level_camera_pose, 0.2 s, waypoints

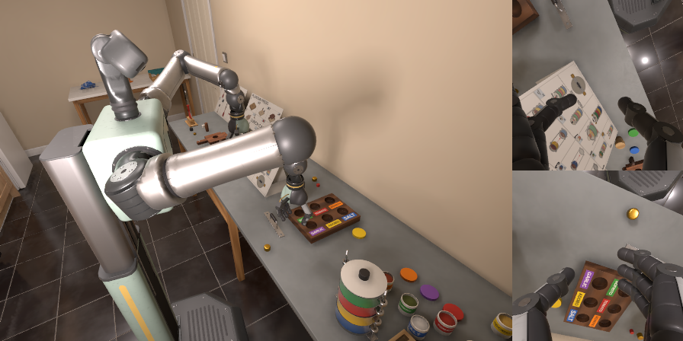R 91 707 751, 0 100 1, -79 -1 61, 54, tips 0 -39 145, 23 33 146, 0 33 146, -23 33 147. L -109 591 1096, 0 100 0, -100 0 10, 53, tips 0 36 145, 23 -101 131, 0 -35 146, -23 -103 129. Base. Camera 1665, -4 55 84, 100 7 0
R523677438500600501421499561054t500500500i500500500m500500500r500500500 L473648524500600500400500510053t500500500i500500500m500500500r500500500 B500500500

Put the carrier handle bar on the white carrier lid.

R518682448500600501407500538053t500502500i500501500m500501500r500501500 Li500498498r500501500
